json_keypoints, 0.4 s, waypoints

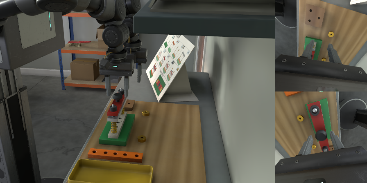R 496 -80 168, 0 0 -100, -98 -18 0, 52. L 499 66 169, 0 0 -100, 98 19 0, 42. Base. Camera 873 -951 588, -30 87 -40, 94 33 1
{"right": {"points": [495.6, -79.5, 288.5, 531.1, -73.2, 168.5, 460.4, -86.2, 168.4]}, "left": {"points": [498.7, 66.0, 289.4, 529.0, 72.1, 169.4, 468.4, 60.5, 169.3]}, "base": [0.0, 0.0, 0.000]}

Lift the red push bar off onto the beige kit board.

{"right": {"points": [495.7, -79.8, 256.0, 530.9, -73.1, 135.9, 460.2, -86.3, 136.0]}, "left": {"points": [498.5, 65.9, 288.8, 528.7, 72.0, 168.8, 468.1, 60.4, 168.8]}, "base": [0.2, 0.0, 0.000]}
